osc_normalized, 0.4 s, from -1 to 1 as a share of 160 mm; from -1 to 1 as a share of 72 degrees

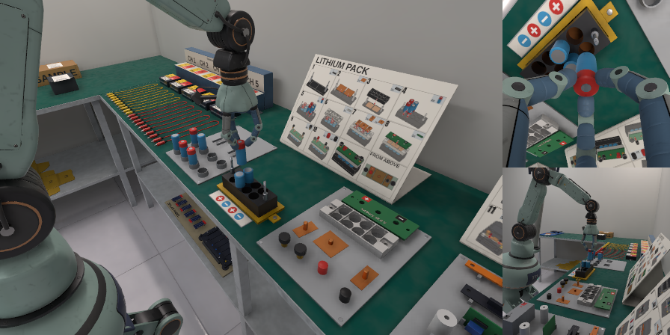R 419 27 143, 0 0 -100, 95 33 0, 22, tips 0 -19 147, 16 9 147, -16 9 147. Base. Camera 73 -491 490, 48 67 -57, 79 -62 -5

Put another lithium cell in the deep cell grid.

[-0.002, 0.001, -0.081, 0.000, 0.004, 0.000, 0.91, 0.000, 0.000, 0.000, 0.000, 0.000, 0.000, 0.000, 0.000, 0.000, 0.000, 0.000, 0.000]
